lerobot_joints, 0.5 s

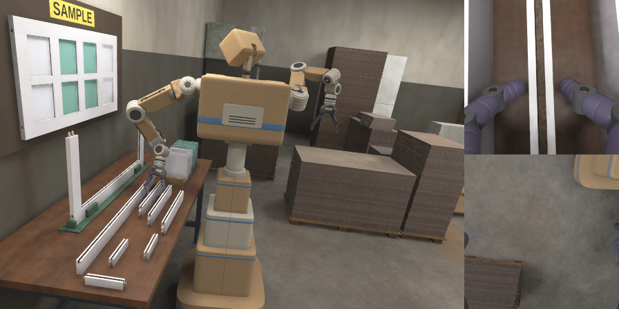R joints 116 2 71 133 84 31 39, 170 -497 1137, 0 0 -100, 0 100 0, 126, tips 0 -74 146, 0 74 147. L joints -22 64 -50 107 -57 -39 16, -105 410 753, -50 4 -87, 8 100 0, 30, tips 0 23 146, 0 -23 147. Torso joints 590. Base. Camera -1492 87 1453, 95 -4 -30, -1 -99 11
{"right_j1.pos": 116.3, "right_j2.pos": 2.4, "right_j3.pos": 71.0, "right_j4.pos": 132.8, "right_j5.pos": 83.7, "right_j6.pos": 30.5, "right_j7.pos": 38.6, "right_grip.pos": 100, "right_thumb_x.pos": 0.0, "right_thumb_y.pos": -74.4, "right_thumb_z.pos": 146.1, "right_index_x.pos": 0.0, "right_index_y.pos": 73.6, "right_index_z.pos": 146.7, "left_j1.pos": -22.3, "left_j2.pos": 64.2, "left_j3.pos": -50.0, "left_j4.pos": 107.2, "left_j5.pos": -57.2, "left_j6.pos": -38.6, "left_j7.pos": 15.8, "left_grip.pos": 23, "left_thumb_x.pos": 0.0, "left_thumb_y.pos": 23.4, "left_thumb_z.pos": 145.6, "left_index_x.pos": 0.0, "left_index_y.pos": -22.8, "left_index_z.pos": 146.7, "t1.pos": 589.6, "forward.pos": 0.0, "left.pos": 0.0, "turn_left.pos": 0.0}

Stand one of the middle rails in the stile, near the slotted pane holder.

{"right_j1.pos": 116.2, "right_j2.pos": 2.4, "right_j3.pos": 71.0, "right_j4.pos": 132.9, "right_j5.pos": 83.7, "right_j6.pos": 30.5, "right_j7.pos": 38.6, "right_grip.pos": 100, "right_thumb_x.pos": 0.0, "right_thumb_y.pos": -74.4, "right_thumb_z.pos": 146.1, "right_index_x.pos": 0.0, "right_index_y.pos": 73.6, "right_index_z.pos": 146.8, "left_j1.pos": -22.3, "left_j2.pos": 64.3, "left_j3.pos": -50.0, "left_j4.pos": 107.4, "left_j5.pos": -57.1, "left_j6.pos": -38.7, "left_j7.pos": 15.9, "left_grip.pos": 9, "left_thumb_x.pos": 0.0, "left_thumb_y.pos": 13.5, "left_thumb_z.pos": 146.4, "left_index_x.pos": 0.0, "left_index_y.pos": -13.5, "left_index_z.pos": 146.7, "t1.pos": 589.6, "forward.pos": 0.0, "left.pos": 0.0, "turn_left.pos": 0.0}
